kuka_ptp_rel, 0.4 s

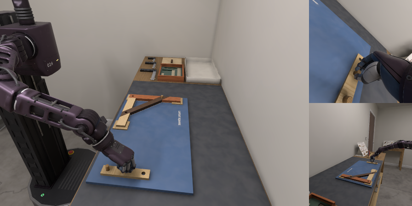R joints 92 62 -116 67 91 -31 15, 581 -433 904, -1 0 -100, 100 -8 -1, 5, tips 12 29 104, 20 46 105, 6 47 105, -8 34 52, -17 33 47. Torso joints 676. Base. Camera 723 -835 1406, -10 85 -52, 99 12 1

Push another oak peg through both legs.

PTP_REL {A1 3.90, A2 1.99, A3 1.17, A4 5.62, A5 -1.74, A6 -4.11, A7 -0.36}
GRIP(0.0)
SET_index({index_x -0.2, index_y 0.5, index_z 1.2})
SET_middle({middle_x 0.2, middle_y 0.5, middle_z 1.0})
SET_little({little_x -0.4, little_y 1.0, little_z -1.7})
